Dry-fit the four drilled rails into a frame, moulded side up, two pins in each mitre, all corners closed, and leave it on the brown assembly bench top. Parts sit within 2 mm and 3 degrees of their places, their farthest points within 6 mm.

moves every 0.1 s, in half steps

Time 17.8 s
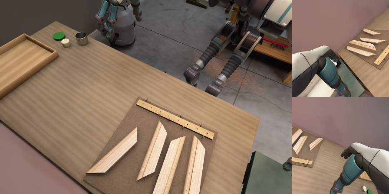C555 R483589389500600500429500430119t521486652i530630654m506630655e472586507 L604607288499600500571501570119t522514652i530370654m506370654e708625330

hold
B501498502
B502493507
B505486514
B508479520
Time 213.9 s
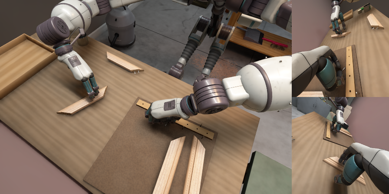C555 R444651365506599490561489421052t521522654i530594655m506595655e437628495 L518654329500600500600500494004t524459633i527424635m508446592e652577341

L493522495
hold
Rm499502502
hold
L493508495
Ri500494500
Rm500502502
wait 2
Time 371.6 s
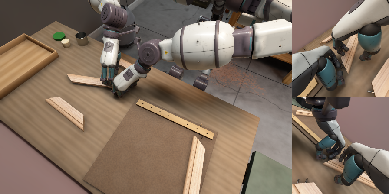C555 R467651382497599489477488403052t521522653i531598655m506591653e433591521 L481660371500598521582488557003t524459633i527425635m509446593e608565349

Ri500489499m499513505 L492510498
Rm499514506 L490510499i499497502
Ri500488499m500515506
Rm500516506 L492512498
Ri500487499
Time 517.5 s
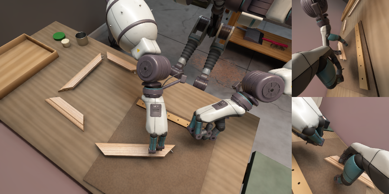C555 R514649310500599489499489401052t522521653i530593654m506596655e466562440 L550642305490587451598516508000t524451633i528434636m509445579e691580351

L450504446555452504500t501491495m500499499
L450504446555452504500e420484475
Ri500508501 L452506446554452502500e419486478
Rm500499502 L451504445552454503500t502489494i502511493e421490482
L453510448550454504500t502487493i502512492
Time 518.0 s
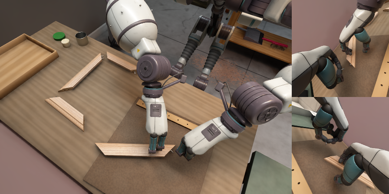C555 R514649310499599489499489401052t522521653i530593654m506596655e466562440 L538641295497600497584504554000t524451633i529434636m509444579e670576344

L456520453548458504500t501491495i500509494
Ri500508501 L462540468535468501500i499508495
Ri500509501m500498502 L467562486521480500500
L474570498t503490494i502510493e476520493
L480564504503498501500t502492496i500509495e486516496
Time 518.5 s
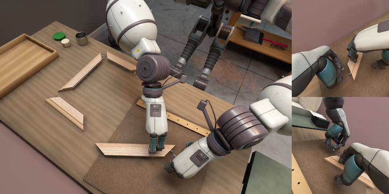C555 R514649310500599488499488401052t522521653i530593654m506596654e466562440 L530649291493597524569488572000t524451633i529434635m509444579e657582341

L488546502e495506498
Ri499510502 L493536499e499508498
Rm500497503 L493518492t503490495i502509494
L496516493t503491496i502508495
Ri499510501m500497502
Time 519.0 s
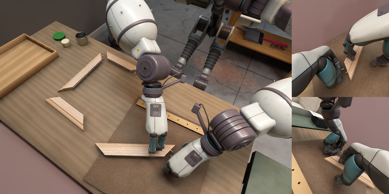C555 R514649310500599488499488401052t522521653i530593655m506596655e466562440 L528656293492597524569488572000t523451633i528434636m509444578e656583340

Ri500511501m500496502
hold
hold
Ri500512501m500496501
hold
Rm500495501
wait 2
Ri500513501 L493512492
R494568501m501494501 L490512494
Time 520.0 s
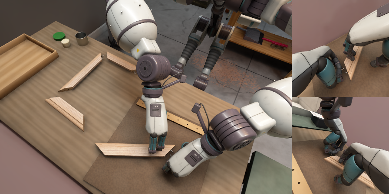C555 R514649310500599488499488401052t522521653i530593655m506596655e466562440 L528656293492597523569488572000t524451633i529434636m509444578e656583340

R495568503
Ri500513500m501494500
Rm500493500 L496510493
hold
Rm500492501
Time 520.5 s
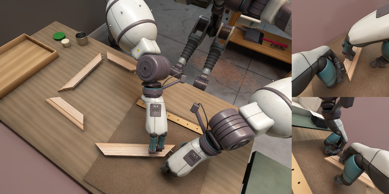C555 R514649310500599488499488401055t522521653i530598654m506596654e466562440 L527656293492597524569488572000t524451633i529434636m509444578e655583340

hold
Ri500506501
Ri500505501m500492502
Ri500503501
Ri500501501m500492502
Ri500500501m500492502
Ri500499501m500492502
Ri500498501
Ri500497500 L497510495
Ri500496500
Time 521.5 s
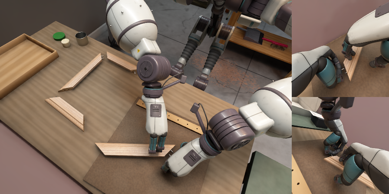C555 R514649310499599488499488401055t522521653i530599655m506594654e466562440 L528657293492597524569488572000t524451633i529434636m509444578e655583340

Ri500496500
Ri500495500
Ri500494500
Ri500493500 L495506496
Ri500492499
L495506496
Ri500491499m500494502 Lt504491495
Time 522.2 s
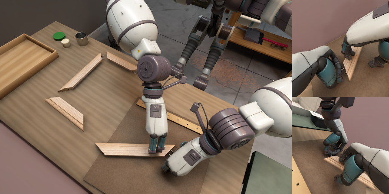C555 R514649309499599488499488401054t522521653i530598655m506593654e467562440 L527656294492597524569488572000t524451633i529434636m509444578e655583340

Ri500491499m500495502
Ri500490499
Ri500489499m499496502
hold
Ri500488499m499497502
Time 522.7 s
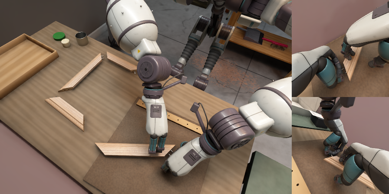C555 R514649309499599488499488401053t522521653i529598655m506593654e467562440 L527656294492597524569488572000t526451634i529434636m509444578e655583340

Ri501487499
hold
Ri501486499m500498503
Ri501485499
Rm500499503
Ri500484498
Rm499500503 L497506495
Ri500483498
Ri500484498
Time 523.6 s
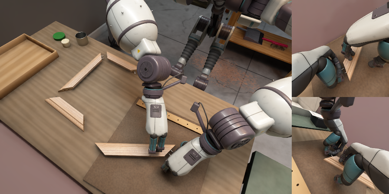C555 R514649309499599488498488401052t522521653i530595655m506593654e467562440 L528656294492597524569488572000t526451634i529434636m509444578e655583340

Ri500484498m499501503
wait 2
Ri500488498m500502502 L494508494
hold
L493510495
Ri500491499 L494510497
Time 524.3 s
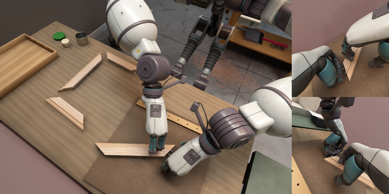C555 R514649310500599488498488401050t522522653i530590654m506594654e466562440 L527656294492597524569488572000t526451634i529434636m509444578e655583340

Ri500493500 L494508497
Ri500494500m499502503 L494508497
Ri500495500 L493506495
Ri500496500
Rm500502503 L494510497t501489494i501510494
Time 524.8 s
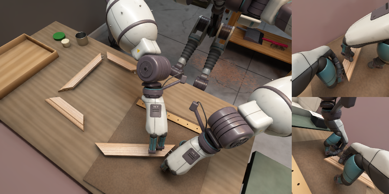C555 R514649310500599489498489401050t522522653i530590654m506594654e466562440 L527656294492597524569488572000t526451634i529434636m509444578e655583340

Ri500497501 Lt502487493i502512492
Ri500498501 Lt503485492i503514491
Ri500499501 Lt503484490i504515489
Ri500499501 L493508495t503482489i504517488
Ri500500501 Lt503481488i504518487
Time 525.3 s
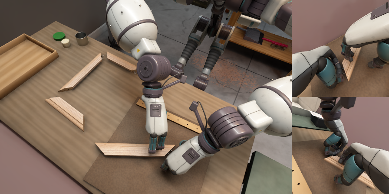C555 R514649310500599488498488401051t522522653i530590654m506595655e466562440 L527656295492597524568488572000t525451633i528434636m509444578e655583340

Ri500501501
Ri500502501m500501502
hold
Ri500503501
Ri500503501m500500502
Ri500504501
Ri500505501
hold
Ri500506501m500499502
L490508494
Ri500507501
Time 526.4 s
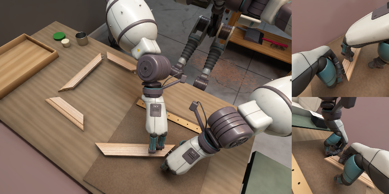C555 R514649310500599488498488401052t522522653i530591654m506596655e466562440 L527656294492597524568488572000t525451633i528434636m509444578e655583340

Rm500498502 L490508494
Ri500508501
hold
Ri500509502m500497502
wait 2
Ri500510501m500496501 L494510497
L495510498
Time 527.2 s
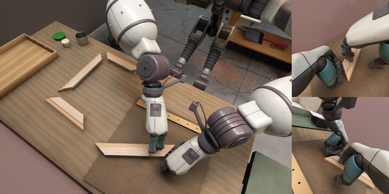C555 R514649310500599488499488401052t522522653i530592654m506596655e466562440 L526656294492597524568488572000t525451633i528434636m509444578e655583340

Ri500511501
Rm501495502
Ri500512502m501495502
Rm501494501
Ri500513502
hold
Ri499514501m500493501
L494508494
L497508490499500498500
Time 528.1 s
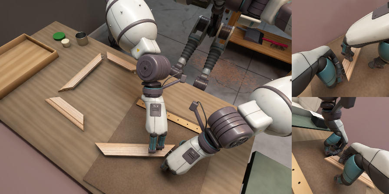C555 R514649310500599488499488401053t522522653i530594655m506596655e466562440 L527656295492597524568488572000t525451633i528434636m509444578e655583340

Ri500513501m501492501 L497508490494500494500
Ri500511501 L497508490492502489500t502483490i503517489
L497508490491502487500t502487492i503513491m500500499e479474503
Ri500506501m500492501 L497510490489502488500t501491495i502510494m500500498
Ri500505501m500492501 L498508492492500490500t501492495i502509494m500500499
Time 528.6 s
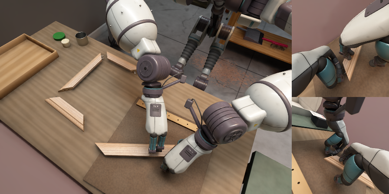C555 R514649310499599488499488401056t522522653i529600655m506596654e466562440 L527656294500599516568488572000t525451633i528434636m509444578e652579341

Ri501504501m500491501
Ri501503500 Lm500500501
Ri501502500
Ri501501500
Ri501500500
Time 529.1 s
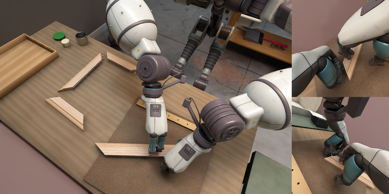C555 R514649310499599488499488401055t522521653i530599655m506595654e466562440 L528656293502599515568488573000t525451633i528434635m509444578e651578341

Rm499492501
Ri501499501
Ri501498501m499492501
hold
Ri501497500
Ri501496500 L494508494
L493508495
Ri501495500 L494508497
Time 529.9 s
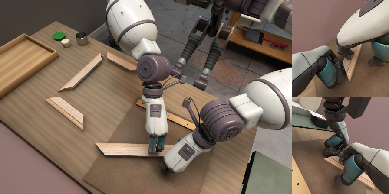C555 R514649310499599488498488401053t522521653i529597655m506594654e466563440 L527656294502599515568488572000t525451633i528434635m509444578e651578341

Rm499493501 L494508497
Ri502494500m499494502
L493506495
Ri502493500 L495508496
L495512496
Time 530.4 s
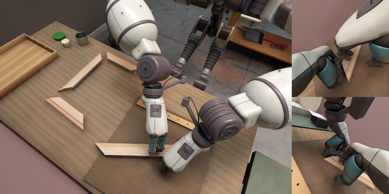C555 R514649310499599488498488401052t522521653i530596655m506593654e466562440 L527656294502599515568488572000t525451633i528434635m509444578e650578341

Ri501493500m499495502 L495510496
hold
Rm499496502
Ri500493500
hold
hold
Rm500497502
hold
Ri500492500
Ri500492499m500498502
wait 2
Ri500491499 L495508496
Rm500499502 L494508497
Ri499491499 L494506497
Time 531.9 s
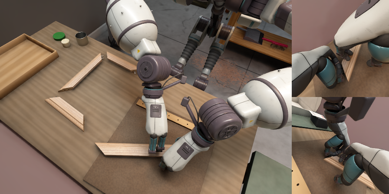C555 R514649309500599488498488401052t522521653i530595654m506593654e466562440 L526656294502599515568488573000t525451633i528434636m509444578e650578341

L493506499t500489494i502510493
Rm500500503 Lt500487493i502512492
Ri499491500 Lt501486492i502514491
Rm500501503 L494506497t502485491i501516489
Ri499490500 Lt504483490i503518488
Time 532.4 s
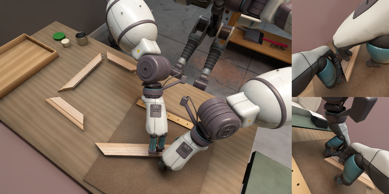C555 R514649310500599488498488401052t522522653i530595655m505593654e466562440 L526656295502599515568488573000t523450633i528434636m509444578e650578341

Rm500501502 L495506496t504482489i503519487
hold
Rm500502502 Lt505482489
Ri499489499
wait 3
Rm501503503 L494506497
Ri499488498
L492506498
hold
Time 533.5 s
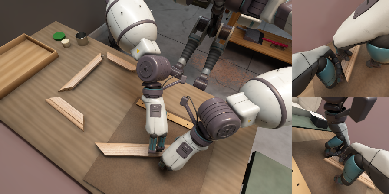C555 R514649310500599488498488401052t522522653i530595655m505593654e466563440 L526656295502599515568488573000t523450633i528434636m509444578e650578341

Rm501504503 L492506498
hold
hold
Rm501505503
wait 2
Rm501505503 L492506498
hold
Ri500489499 L493506499
hold
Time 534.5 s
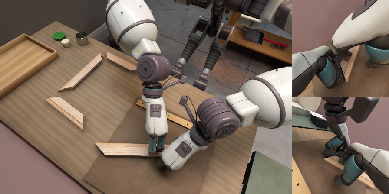C555 R514649310500599488498488401052t522522653i530594654m506594654e466562440 L525656295502599515568488573000t523450633i528434636m509444578e650578341

Ri499489500m501506504 L492506498
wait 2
Rm500506503
hold
Lt506482489
hold
Rm500507503
Ri499489499
hold
Ri500489498
Rm500507502 L494506497
L495506496t504486492i502514491
Lt502495497i501505497
Rm500507503 Lt500501500i500499500
hold
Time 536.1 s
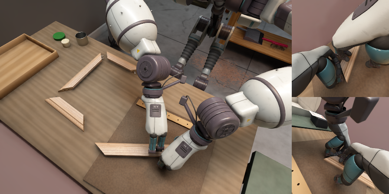C555 R514649310500599488498488401052t522522653i530595654m506594654e466563440 L525656295502599515568488573000t523450633i529434636m509444578e650578341

Lt500502500
L496508493i500499500
Lt500503500i500497500
Rm500507504 Lt500506500i499492499m500501504
Lt501507500i499490499m500501507
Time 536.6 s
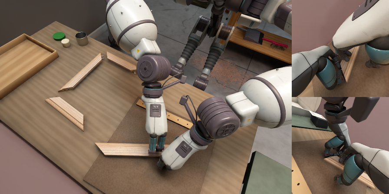C555 R514649310500599488498488401053t522522653i530595654m506594654e466563440 L525656296502599515568488572000t523456633i528428636m509444580e650578341

Lt501505500i498491499m500500507
Lt501502500i498496500m500500507
Li499501500m500500507
Ri499488500 Li500503500m500501506
Lm500501504
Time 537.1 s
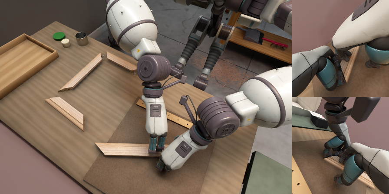C555 R514649310500599488498488401053t522522653i530595654m506594654e466562440 L525656296502599515568488572005t524459633i526423635m509445591e650578341

hold
Ri500487499
hold
L500510488
Ri499487498 L505510484
L509510479
